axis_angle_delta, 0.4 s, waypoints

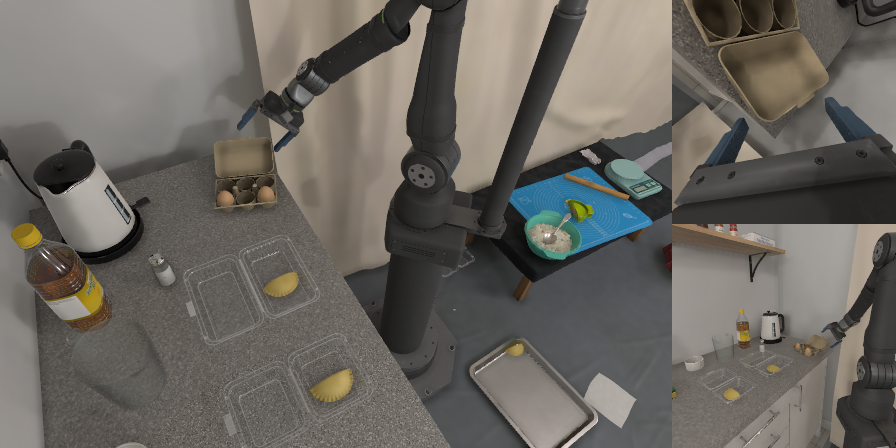R 479 5 85, 62 31 -72, 65 32 69, 110. Camera -18 858 818, 21 -63 -75, -95 -31 -1

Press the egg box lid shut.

position: 1.8 1.2 -0.1; rotation: -0.02 -0.98 -0.18 0.1
